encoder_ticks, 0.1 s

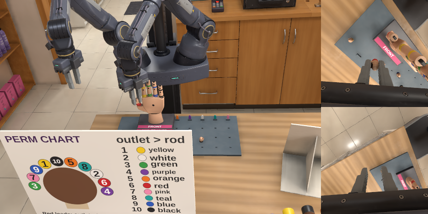R joints 35 23 39 86 -35 78 -51, 472 -331 1092, 0 0 -100, -87 49 0, 29. L joints -56 60 -33 74 13 64 64, 471 -102 989, -1 0 -100, -59 81 0, 16. Torso joints 560. Camera 1580 64 1737, -81 -5 -58, 0 100 -9
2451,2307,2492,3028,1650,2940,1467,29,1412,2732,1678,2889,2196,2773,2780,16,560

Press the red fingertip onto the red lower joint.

2451,2307,2492,3028,1649,2939,1467,29,1336,2736,1611,2900,2262,2799,3074,0,561
